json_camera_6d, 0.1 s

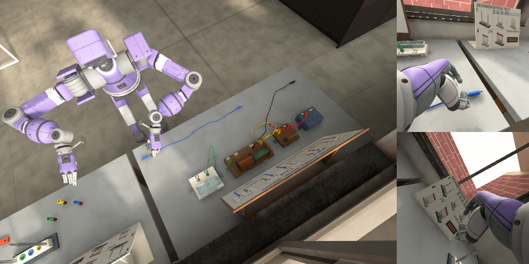R -569 232 992, -4 91 41, 49 37 -79, 13, tips 17 27 107, 17 67 108, 6 43 74, -10 40 66. L -283 120 1237, -44 64 63, -47 -76 45, 13, tips 17 -27 107, 17 -67 108, 7 -44 74, -10 -40 66. Base. Camera 1158, -12 -45 -88
{"right": {"position": [-0.569, 0.232, 0.992], "rotation": [0.869, -0.169, 0.464, 0.493, 0.371, -0.787], "gripper": 0.013, "thumb": [0.017, 0.027, 0.107], "index": [0.017, 0.067, 0.108], "middle": [0.006, 0.043, 0.074], "ring": [-0.010, 0.040, 0.066]}, "left": {"position": [-0.283, 0.120, 1.237], "rotation": [-0.765, 0.097, -0.636, -0.469, -0.760, 0.449], "gripper": 0.013, "thumb": [0.017, -0.027, 0.107], "index": [0.017, -0.067, 0.108], "middle": [0.007, -0.044, 0.074], "ring": [-0.010, -0.040, 0.066]}, "base": [0.000, 0.000, 0.000]}

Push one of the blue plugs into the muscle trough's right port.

{"right": {"position": [-0.569, 0.232, 0.992], "rotation": [0.869, -0.170, 0.464, 0.493, 0.371, -0.787], "gripper": 0.013, "thumb": [0.017, 0.027, 0.107], "index": [0.017, 0.066, 0.108], "middle": [0.006, 0.043, 0.074], "ring": [-0.010, 0.040, 0.066]}, "left": {"position": [-0.304, 0.146, 1.257], "rotation": [-0.807, 0.153, -0.570, -0.462, -0.764, 0.450], "gripper": 0.014, "thumb": [0.017, -0.026, 0.107], "index": [0.017, -0.067, 0.108], "middle": [0.007, -0.044, 0.073], "ring": [-0.010, -0.040, 0.066]}, "base": [0.000, 0.000, 0.000]}
